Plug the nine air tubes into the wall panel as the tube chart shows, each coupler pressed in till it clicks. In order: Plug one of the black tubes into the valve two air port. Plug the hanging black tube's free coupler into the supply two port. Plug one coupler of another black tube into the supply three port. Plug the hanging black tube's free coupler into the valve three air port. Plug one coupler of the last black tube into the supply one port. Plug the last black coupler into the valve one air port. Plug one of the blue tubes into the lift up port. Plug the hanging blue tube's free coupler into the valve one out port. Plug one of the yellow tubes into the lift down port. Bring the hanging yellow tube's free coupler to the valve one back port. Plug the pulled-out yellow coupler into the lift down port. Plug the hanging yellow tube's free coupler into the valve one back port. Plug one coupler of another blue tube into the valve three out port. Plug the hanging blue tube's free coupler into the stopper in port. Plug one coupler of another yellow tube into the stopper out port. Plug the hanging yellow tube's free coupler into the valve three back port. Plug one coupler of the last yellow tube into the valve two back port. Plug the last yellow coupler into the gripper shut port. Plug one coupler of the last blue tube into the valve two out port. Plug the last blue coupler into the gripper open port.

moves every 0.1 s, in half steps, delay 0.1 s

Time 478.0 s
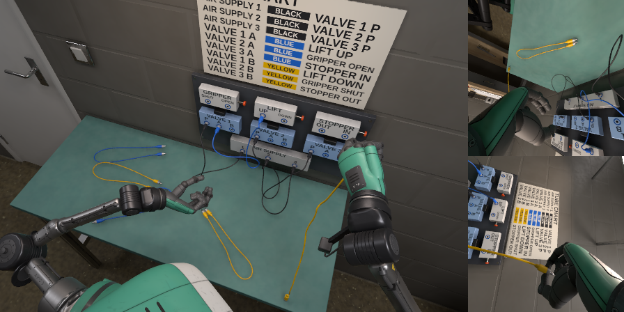C553 R566627347568532566444463574001t518535606i519557607m507545563r490543556l478542551e585678253 L474708377574497568459419542029t515475624i524431625m506432625r490460566l478461560e355711328

R512416493507484478500e487478513
R510436495506488483500
R507466497504494491500
R501488498502498497500
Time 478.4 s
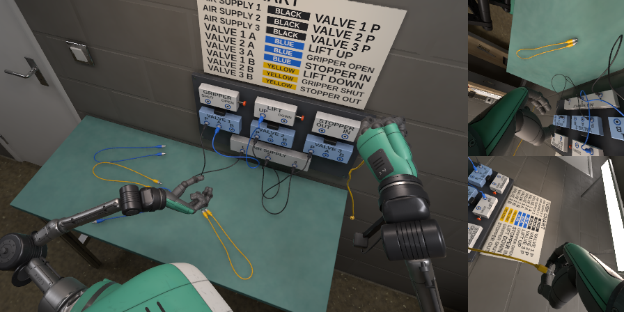C553 R569608346563518575431470566001t518535606i519557607m507545563r490543556l478542551e582673255 L474709377574497568459419542029t515475624i524431625m506432625r490460566l478461560e355711328

hold
hold
hold
hold
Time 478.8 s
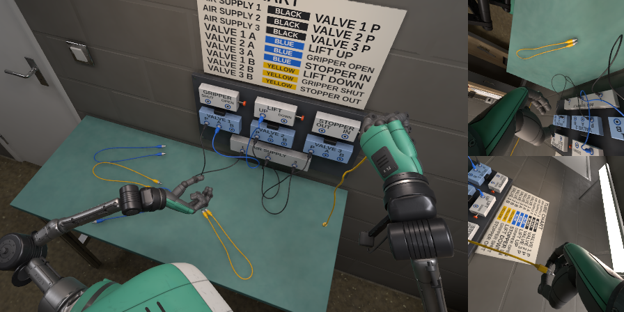C553 R569607346563517576430470565001t518535606i519556607m507545563r490543556l478542551e582673255 L474708377574497568459419542029t515475624i524431625m506432625r490460566l478461560e355711328

hold
hold
R500500500
hold
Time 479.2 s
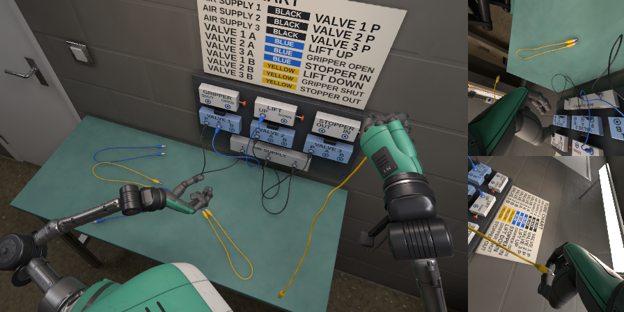C553 R569607346563517576430470565001t518535606i519556607m507545563r490543556l478542551e582673255 L474708377574497568459419542029t515475624i524431625m506432625r490460566l478461560e355711328

hold
hold
hold
hold
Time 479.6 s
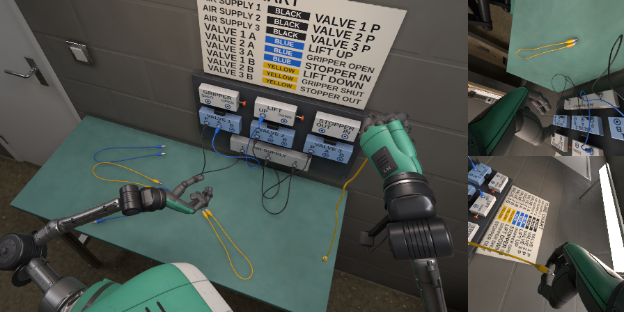C553 R569607346563517576430470565001t518535606i519556607m507545563r490543556l478542551e582673255 L474708377574497568459419542029t515475624i524431625m506432625r490460566l478461560e355711328

hold
hold
hold
hold
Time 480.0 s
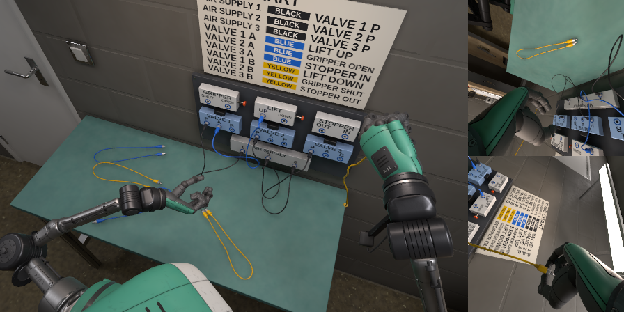C553 R569607346563517576430470565001t518535606i519556607m507545563r490543556l478542551e582673255 L474708377574497568459419542029t515475624i524431625m506432625r490460566l478461560e355711328

hold
hold
hold
hold
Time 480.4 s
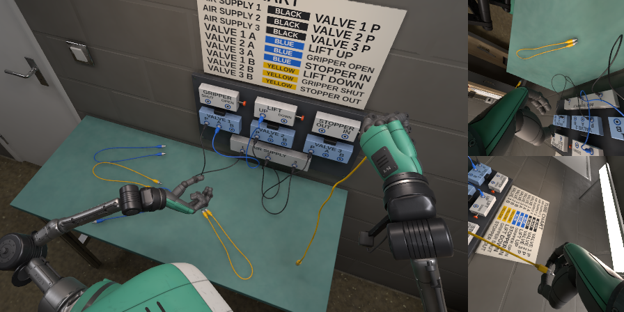C553 R569607346563517576430470565001t518535606i519556607m507545563r490543556l478542551e582673255 L474708377574497568459419542029t515475624i524431625m506432625r490460566l478461560e355711328

hold
hold
hold
hold
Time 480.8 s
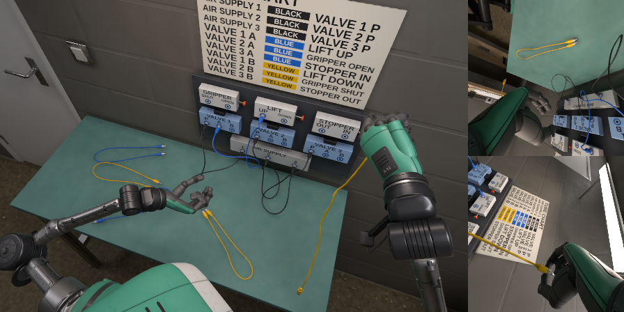C553 R569607346563517576430470565001t518535606i519556607m507545563r490543556l478542551e582673255 L474708377574497568459419542029t515475624i524431625m506432625r490460566l478461560e355711328

hold
hold
hold
hold
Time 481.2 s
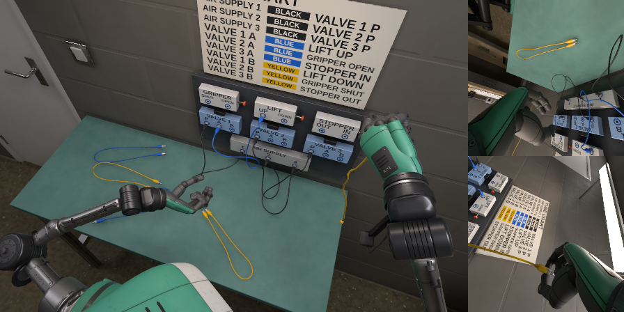C553 R569607346563517576430470565001t518535606i519556607m507545563r490543556l478542551e582673255 L474708377574497568459419542029t515475624i524431625m506432625r490460566l478461560e355711328

hold
hold
hold
hold
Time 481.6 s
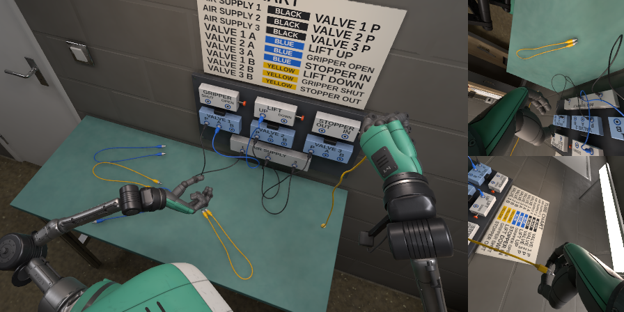C553 R569607346563517576430470565001t518535606i519556607m507545563r490543556l478542551e582673255 L474708377574497568459419542029t515475624i524431625m506432625r490460566l478461560e355711328

hold
hold
hold
hold
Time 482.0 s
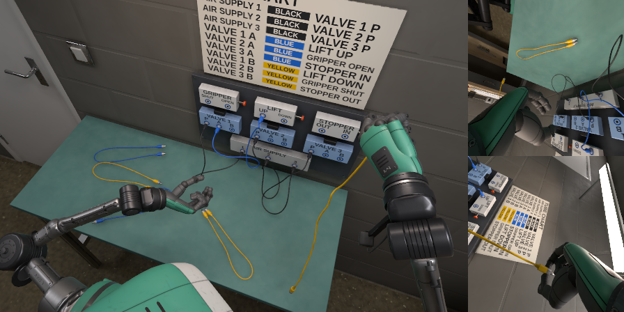C553 R569607346563517576430470565001t518535606i519556607m507545563r490543556l478542551e582673255 L474708377574497568459419542029t515475624i524431625m506432625r490460566l478461560e355711328

hold
hold
hold
hold
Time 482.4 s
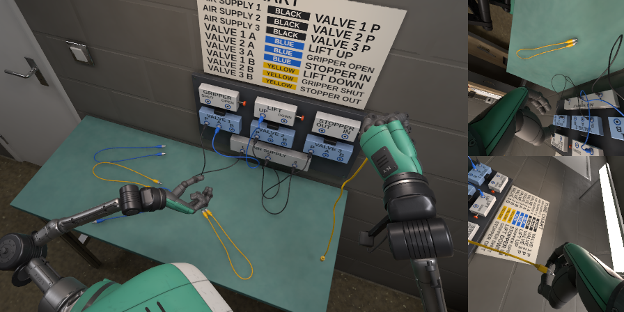C553 R569607346563517576430470565001t518535606i519556607m507545563r490543556l478542551e582673255 L474708377574497568459419542029t515475624i524431625m506432625r490460566l478461560e355711328

hold
hold
hold
hold
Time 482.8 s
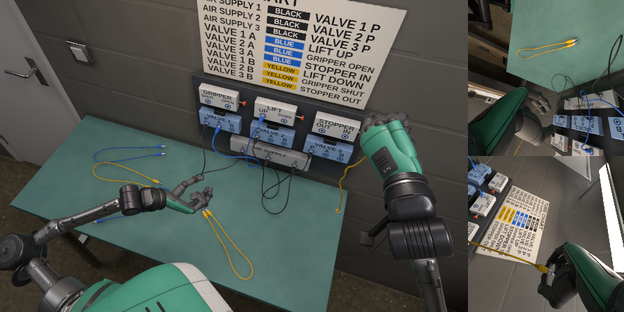C553 R569607346563517576430470565001t518535606i519556607m507545563r490543556l478542551e582673255 L474708377574497568459419542029t515475624i524431625m506432625r490460566l478461560e355711328

hold
hold
hold
Rt500507497
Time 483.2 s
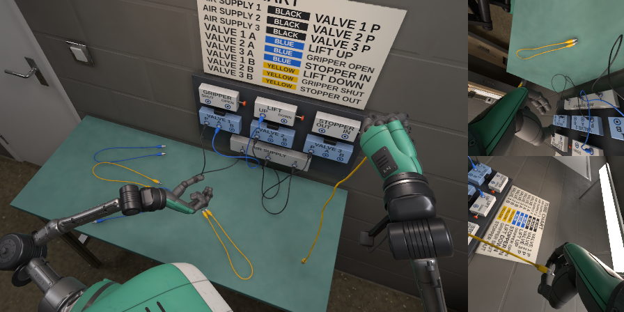C553 R569607346563517576430470565001t518535606i519556607m507545563r490543556l478542551e582673255 L474708377574497568459419542029t515475624i524431625m506432625r490460566l478461560e355711328

hold
hold
hold
hold
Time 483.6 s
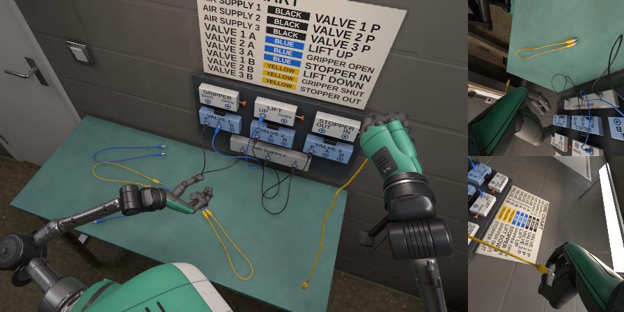C553 R569607346563517576430470565001t518535606i519556607m507545563r490543556l478542551e582673255 L474708377574497568459419542029t515475624i524431625m506432625r490460566l478461560e355711328

hold
hold
hold
hold
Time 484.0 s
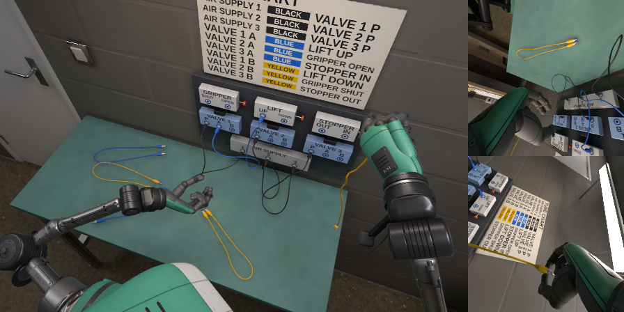C553 R569607346563517576430470565001t518535606i519556607m507545563r490543556l478542551e582673255 L474708377574497568459419542029t515475624i524431625m506432625r490460566l478461560e355711328

hold
hold
hold
hold
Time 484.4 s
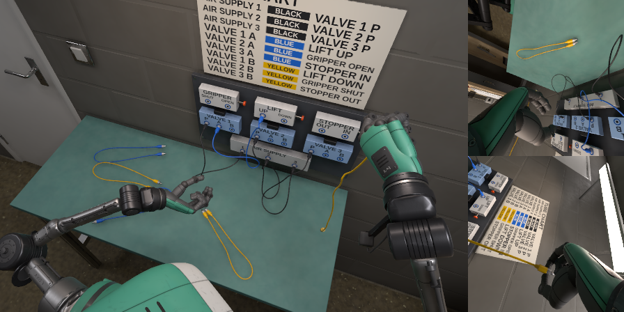C553 R569607346563517576430470565001t518535606i519556607m507545563r490543556l478542551e582673255 L474708377574497568459419542029t515475624i524431625m506432625r490460566l478461560e355711328

hold
hold
hold
hold
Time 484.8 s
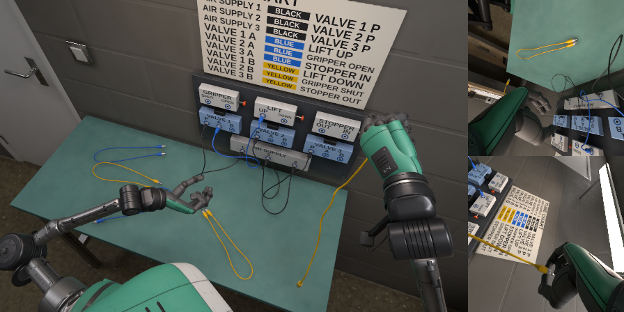C553 R569607346563517576430470565001t518535606i519556607m507545563r490543556l478542551e582673255 L474708377574497568459419542029t515475624i524431625m506432625r490460566l478461560e355711328

hold
hold
hold
hold
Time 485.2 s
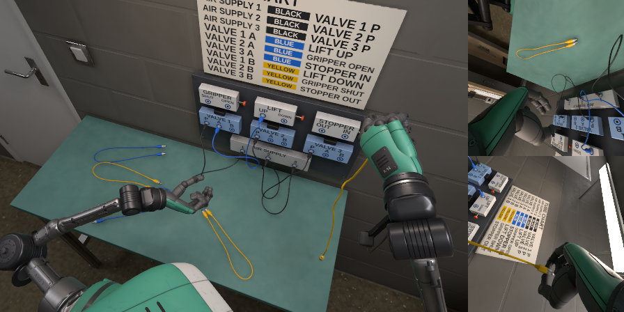C553 R569607346563517576430470565001t518535606i519556607m507545563r490543556l478542551e582673255 L474708377574497568459419542029t515475624i524431625m506432625r490460566l478461560e355711328

hold
hold
hold
hold
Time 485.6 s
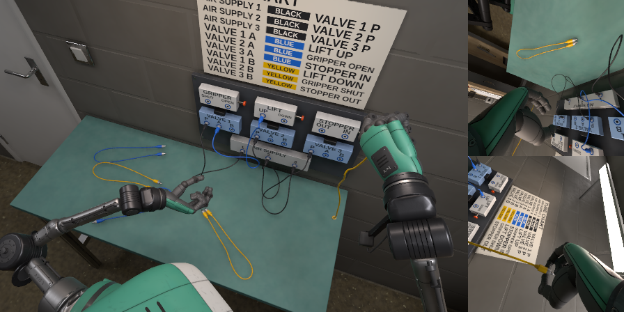C553 R569607346563517576430470565001t518535606i519556607m507545563r490543556l478542551e582673255 L474708377574497568459419542029t515475624i524431625m506432625r490460566l478461560e355711328

hold
hold
hold
hold
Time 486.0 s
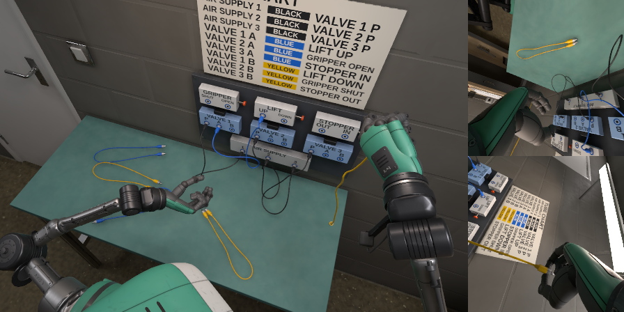C553 R569607346563517576430470565001t518535606i519556607m507545563r490543556l478542551e582673255 L474708377574497568459419542029t515475624i524431625m506432625r490460566l478461560e355711328

hold
hold
hold
hold
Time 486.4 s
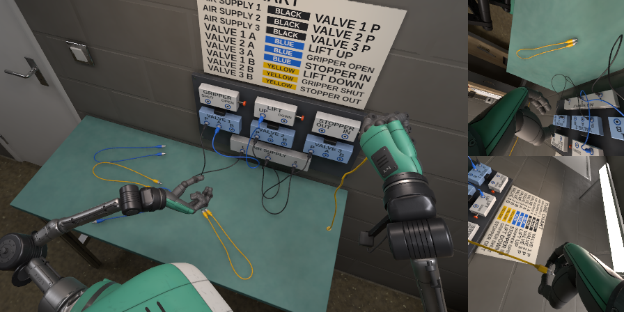C553 R569607346563517576430470565001t518535606i519556607m507545563r490543556l478542551e582673255 L474708377574497568459419542029t515475624i524431625m506432625r490460566l478461560e355711328

hold
hold
hold
hold
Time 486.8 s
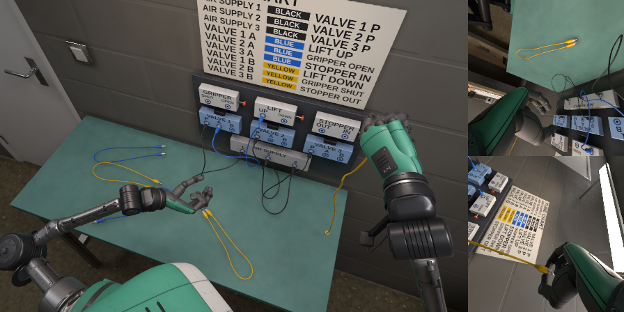C553 R569607346563517576430470565001t518535606i519556607m507545563r490543556l478542551e582673255 L474708377574497568459419542029t515475624i524431625m506432625r490460566l478461560e355711328

hold
hold
hold
hold
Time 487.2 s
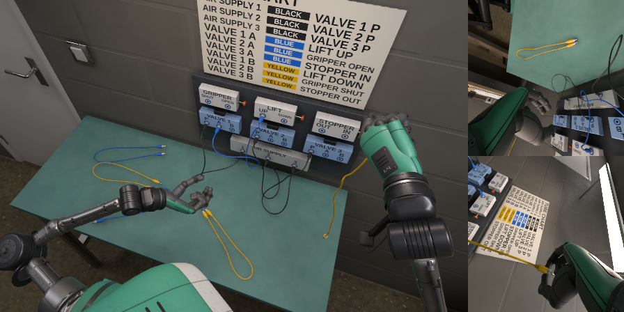C553 R569607346563517576430470565001t518535606i519556607m507545563r490543556l478542551e582673255 L474708377574497568459419542029t515475624i524431625m506432625r490460566l478461560e355711328

hold
hold
hold
hold
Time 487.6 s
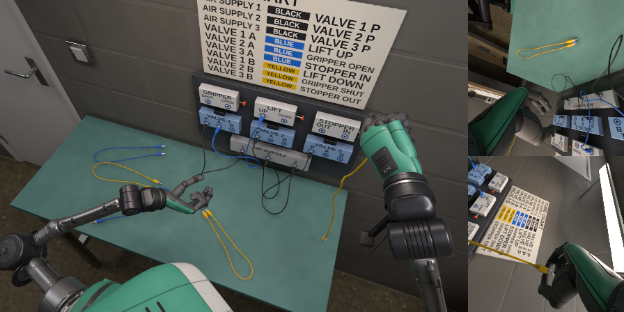C553 R569607346563517576430470565001t518535606i519556607m507545563r490543556l478542551e582673255 L474708377574497568459419542029t515475624i524431625m506432625r490460566l478461560e355711328

hold
hold
hold
hold
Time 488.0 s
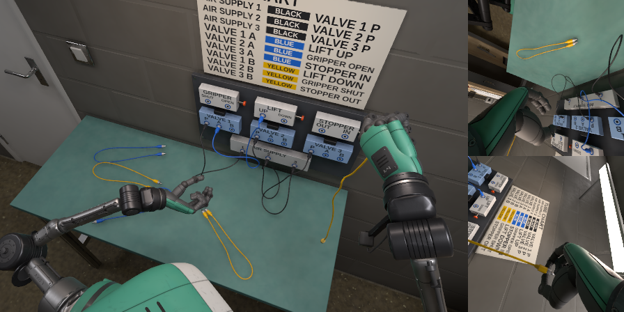C553 R569607346563517576430470565001t518535606i519556607m507545563r490543556l478542551e582673255 L474708377574497568459419542029t515475624i524431625m506432625r490460566l478461560e355711328

hold
hold
hold
hold
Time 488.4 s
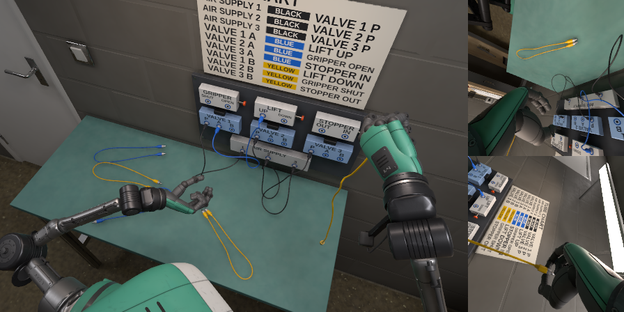C553 R569607346563517576430470565001t518535606i519556607m507545563r490543556l478542551e582673255 L474708377574497568459419542029t515475624i524431625m506432625r490460566l478461560e355711328

hold
hold
hold
hold
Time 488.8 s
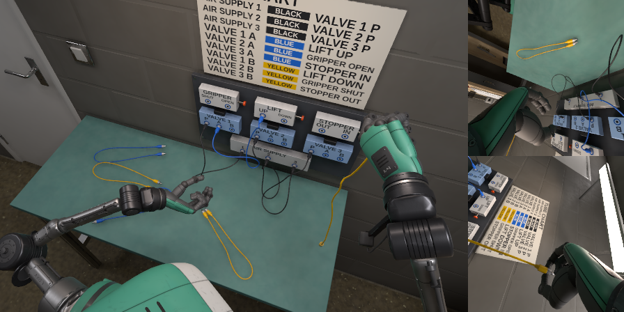C553 R569607346563517576430470565001t518535606i519556607m507545563r490543556l478542551e582673255 L474708377574497568459419542029t515475624i524431625m506432625r490460566l478461560e355711328

hold
hold
hold
hold
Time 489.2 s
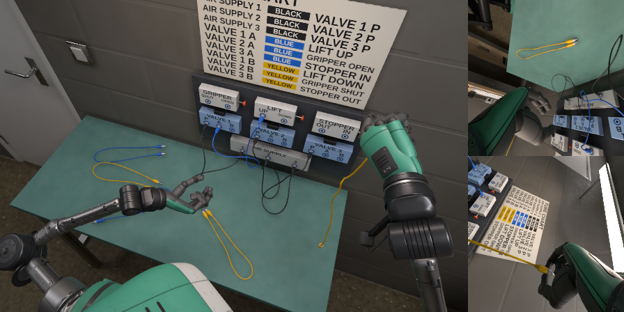C553 R569607346563517576430470565001t518535606i519556607m507545563r490543556l478542551e582673255 L474708377574497568459419542029t515475624i524431625m506432625r490460566l478461560e355711328

hold
hold
hold
hold
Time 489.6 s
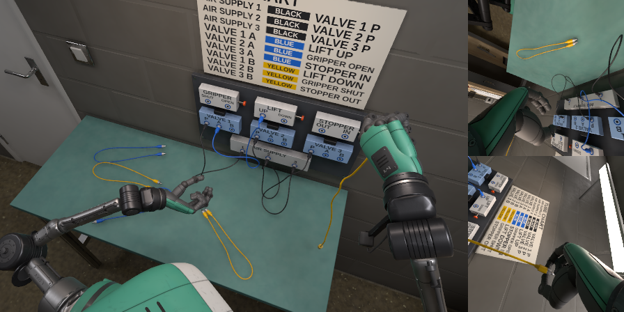C553 R569607346563517576430470565001t518535606i519556607m507545563r490543556l478542551e582673255 L474708377574497568459419542029t515475624i524431625m506432625r490460566l478461560e355711328

hold
hold
hold
hold
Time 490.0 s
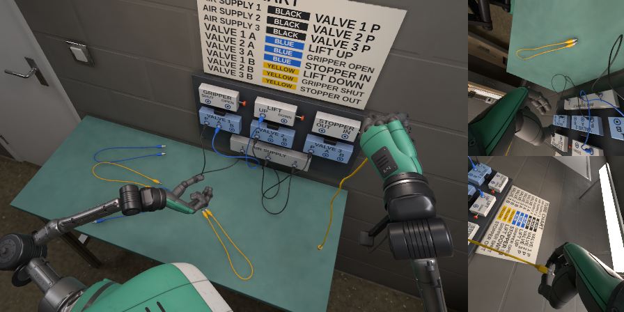C553 R569607346563517576430470565001t518535606i519556607m507545563r490543556l478542551e582673255 L474708377574497568459419542029t515475624i524431625m506432625r490460566l478461560e355711328

R503530495
R506562494500502500500
R500584500
R489592510
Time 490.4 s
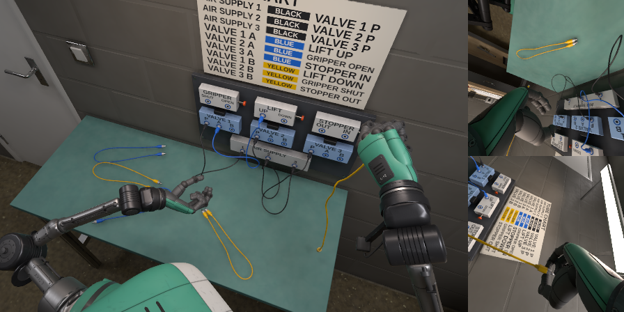C553 R570613345564516576430470565001t518535606i519556607m507545563r490543556l478542551e584677253 L474709377574497567459419542029t515475624i524431625m506432625r490460566l478461560e355711328

R471594522497500501500e515536474
R459590530493500503500
R451576535485500509500
R450566539473502516500
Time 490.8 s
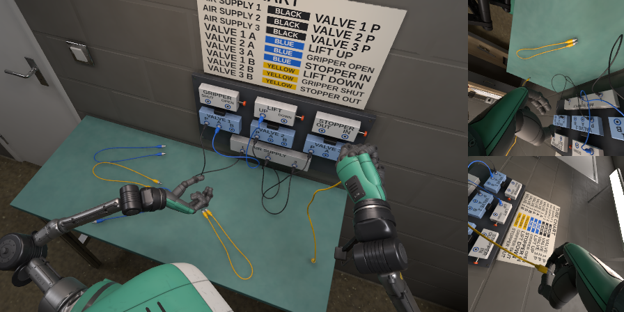C553 R566631348564517575431471566001t518535606i519556607m507545563r490543556l478542551e588685248 L474708377574498568459419542029t515475624i524431625m506432625r490460566l478461560e355711328

R452554538467502517500
R453548536466502519500
R455546535466502519500
R457548536466502519500
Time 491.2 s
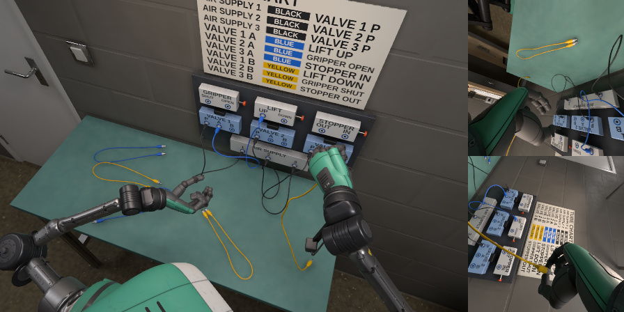C553 R554647357561541568435478572001t518535606i519556607m507545563r490543556l478542551e585680257 L474709377574498568459419542029t515475624i524431625m506432625r490460566l478461560e355711328

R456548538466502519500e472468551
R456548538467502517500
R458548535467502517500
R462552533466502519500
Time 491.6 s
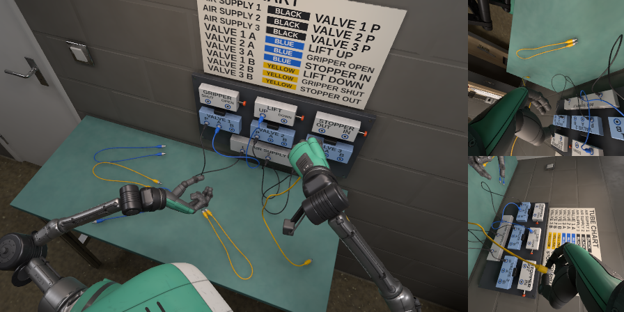C553 R544658365555564554438487577001t518535606i519556607m507545563r490543556l478542551e580674268 L474708377574497568459419542029t515475624i524431625m506432625r490460566l478461560e355711328

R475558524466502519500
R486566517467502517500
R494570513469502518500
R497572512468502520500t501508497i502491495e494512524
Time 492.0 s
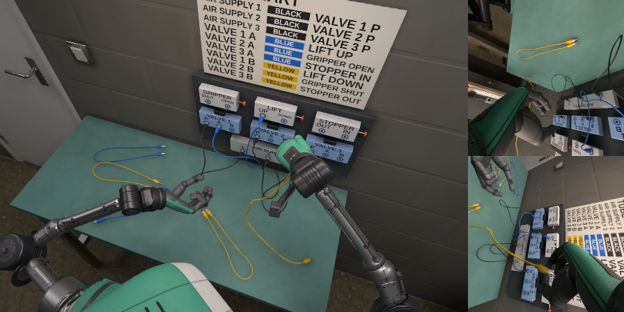C553 R538672370545582535440499580000t518535606i519556607m507545563r490543556l478542551e575673278 L474709377574498568459419542029t515475624i524431625m506432625r490460566l478461560e355711328

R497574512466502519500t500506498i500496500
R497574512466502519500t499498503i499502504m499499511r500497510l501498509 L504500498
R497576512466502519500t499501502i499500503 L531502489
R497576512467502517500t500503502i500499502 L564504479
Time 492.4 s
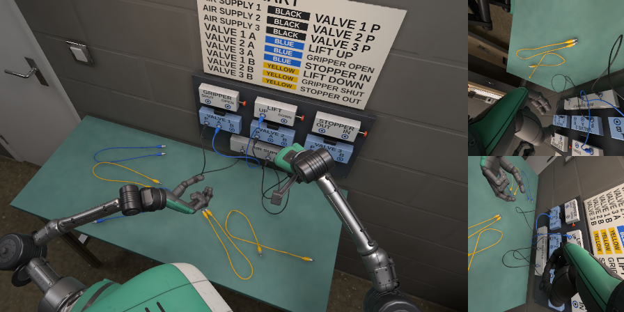C553 R537688372533594512441510580000t518540605i519551606m507544565r490542558l478541553e574677284 L474709377574497568459419542029t515475624i524431625m506432625r490460566l478461560e355711328

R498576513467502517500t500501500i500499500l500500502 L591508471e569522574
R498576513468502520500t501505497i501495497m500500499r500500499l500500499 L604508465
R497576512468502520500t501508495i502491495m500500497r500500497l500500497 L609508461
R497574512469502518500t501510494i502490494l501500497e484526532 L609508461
